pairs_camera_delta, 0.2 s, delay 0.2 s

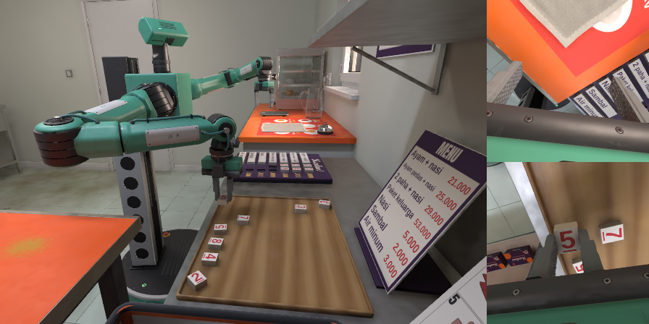R -59 103 804, 2 95 31, 98 5 -20, 27. L 111 -314 1466, 1 95 31, 58 25 -78, 110. Base. Camera 424, -2 -95 -32

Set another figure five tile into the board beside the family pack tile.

R: position x=+46 y=-34 z=+87 rotation rx=+0.6 ry=+18.5 rz=+6.2 grip=-27 | L: position x=+0 y=+0 z=+0 | base forward=+0 left=+0 turn_left=+0.0
